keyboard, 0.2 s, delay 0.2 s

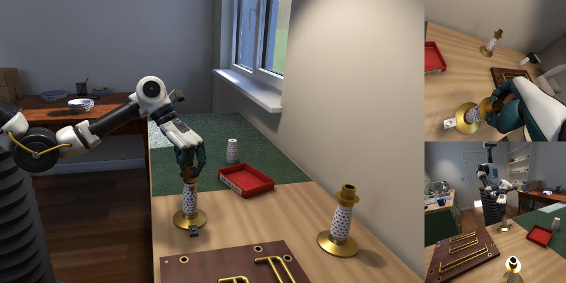R -55 359 708, 0 100 0, 87 0 -49, 22, tips 16 29 124, 24 67 125, 6 65 125, -10 40 61, -21 39 55. Base. Camera 526, 1 37 93, 100 -2 0

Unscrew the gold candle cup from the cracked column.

> q23 x15 thumb 0 2 -1 index -1 -1 0 middle 0 -1 0 ring 0 1 -1 little 0 1 -1
